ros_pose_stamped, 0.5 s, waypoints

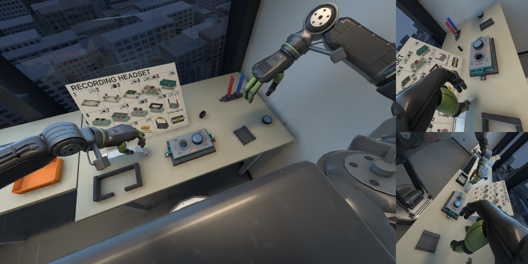R 365 -352 268, -2 0 -100, 1 100 0, 62, tips 15 8 124, 23 85 125, 6 86 125, -10 40 66, -21 39 60. L 389 116 133, 0 0 -100, -50 86 0, 26, tips 15 -26 124, 24 -68 125, 6 -67 125, -10 -40 66, -21 -39 60. Base. Head -20 58. Camera 88 -25 623, 50 -18 -85, -34 -94 0
right_pose: {position: {x: 0.3648, y: -0.3521, z: 0.2675}, orientation: {x: -0.003, y: -1.000, z: 0.000, w: 0.009}}
right_gripper: {position: 0.0617}
right_thumb: {thumb_x: 0.0150, thumb_y: 0.0085, thumb_z: 0.1243}
right_index: {index_x: 0.0234, index_y: 0.0849, index_z: 0.1252}
right_middle: {middle_x: 0.0061, middle_y: 0.0855, middle_z: 0.1253}
right_ring: {ring_x: -0.0097, ring_y: 0.0404, ring_z: 0.0661}
right_little: {little_x: -0.0214, little_y: 0.0389, little_z: 0.0595}
left_pose: {position: {x: 0.3885, y: 0.1159, z: 0.1332}, orientation: {x: -0.260, y: 0.966, z: 0.000, w: 0.001}}
left_gripper: {position: 0.0263}
left_thumb: {thumb_x: 0.0151, thumb_y: -0.0262, thumb_z: 0.1244}
left_index: {index_x: 0.0237, index_y: -0.0676, index_z: 0.1254}
left_middle: {middle_x: 0.0063, middle_y: -0.0674, middle_z: 0.1251}
left_ring: {ring_x: -0.0099, ring_y: -0.0401, ring_z: 0.0662}
left_little: {little_x: -0.0214, little_y: -0.0389, little_z: 0.0600}
base: {forward: 0.0000, left: 0.0000, turn_left: 0.000}
head: {pan: -0.347, tilt: 1.010}

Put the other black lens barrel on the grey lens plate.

right_pose: {position: {x: 0.3790, y: -0.4357, z: 0.1836}, orientation: {x: -0.354, y: -0.935, z: 0.000, w: 0.005}}
right_gripper: {position: 0.0619}
right_thumb: {thumb_x: 0.0151, thumb_y: 0.0082, thumb_z: 0.1243}
right_index: {index_x: 0.0234, index_y: 0.0844, index_z: 0.1252}
right_middle: {middle_x: 0.0061, middle_y: 0.0852, middle_z: 0.1253}
right_ring: {ring_x: -0.0097, ring_y: 0.0403, ring_z: 0.0659}
right_little: {little_x: -0.0212, little_y: 0.0389, little_z: 0.0587}
left_pose: {position: {x: 0.3882, y: 0.1158, z: 0.1334}, orientation: {x: -0.260, y: 0.966, z: -0.001, w: 0.002}}
left_gripper: {position: 0.0265}
left_thumb: {thumb_x: 0.0152, thumb_y: -0.0261, thumb_z: 0.1244}
left_index: {index_x: 0.0236, index_y: -0.0676, index_z: 0.1248}
left_middle: {middle_x: 0.0063, middle_y: -0.0675, middle_z: 0.1252}
left_ring: {ring_x: -0.0099, ring_y: -0.0402, ring_z: 0.0655}
left_little: {little_x: -0.0210, little_y: -0.0389, little_z: 0.0604}
base: {forward: 0.0000, left: 0.0001, turn_left: 0.000}
